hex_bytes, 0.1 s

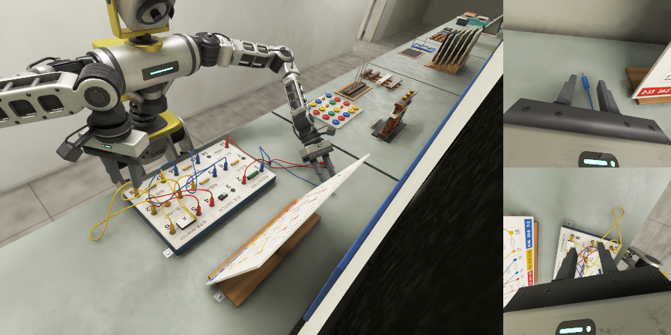R -221 425 401, 0 100 0, -98 0 21, 38. L 331 614 666, 45 58 -68, -84 0 -55, 39. Base. Camera 1470, 7 67 74, 99 -11 0

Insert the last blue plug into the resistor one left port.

800800800800800800A827F7804812800800800B16800800800
